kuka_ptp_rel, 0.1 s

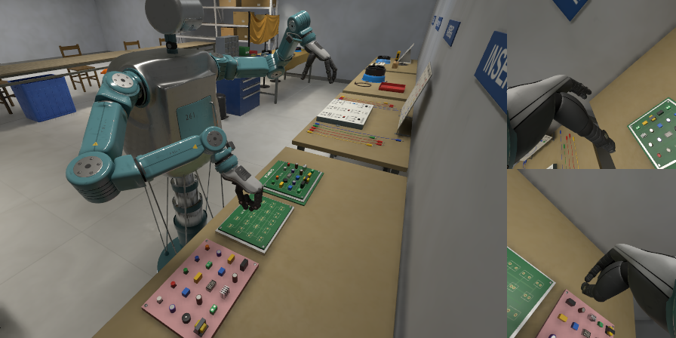R joints 56 52 -61 121 35 -81 63, 479 -222 195, 2 -1 -100, 100 -2 2, 0, tips 16 35 122, 17 51 122, 6 44 73. L joints 78 60 -33 109 70 -105 34, 471 349 449, 0 0 -100, -100 0 0, 96, tips 15 12 123, 21 -106 124, 4 -106 125. Torso joints 386. Base. Camera 754 -714 682, -40 75 -53, 88 48 1

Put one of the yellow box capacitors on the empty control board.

R: PTP_REL {A1 -3.01, A2 1.81, A3 -0.49, A4 -0.48, A5 -2.26, A6 3.42, A7 0.68}
R: GRIP(8.3)
L: PTP_REL {A1 -0.02, A2 -0.01, A3 -0.01, A4 -0.06, A5 -0.02, A6 0.04, A7 -0.05}
